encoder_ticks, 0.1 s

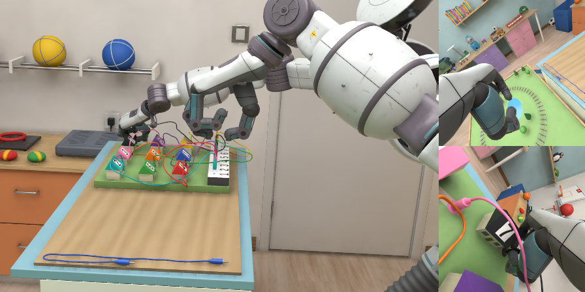R joints 111 51 -99 55 49 -45 21, 936 -682 58, -3 -54 -84, 100 -6 0, 0, tips 24 44 133, 27 71 136, 9 56 79. L joints -3 85 65 128 86 -87 33, 523 457 406, 0 0 -100, -100 0 0, 7, tips 24 -38 133, 26 -78 135, 8 -54 93. Torso joints 410. Base. Camera 446 1441 688, 7 -96 -28, -99 -9 5
3307,2632,920,2676,2603,1539,2287,0,24,44,133,27,71,136,9,56,79,2012,3009,2786,3507,3023,1056,2426,7,24,-38,133,26,-78,135,8,-54,93,410,0,0,2048

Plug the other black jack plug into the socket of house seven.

3306,2633,920,2679,2602,1537,2290,0,25,51,130,29,62,131,9,56,79,2012,3010,2786,3507,3023,1056,2426,8,24,-39,133,26,-78,135,9,-54,92,410,0,0,2048
